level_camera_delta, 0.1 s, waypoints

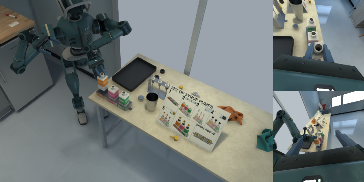R -529 976 1270, 93 23 -30, -32 3 -95, 110. L -234 1206 1262, 48 63 -62, -80 1 -60, 29. Base. Camera 1420, 1 74 68, 100 -1 0

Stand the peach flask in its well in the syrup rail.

R500500500 L499522499501503501494 B500500500
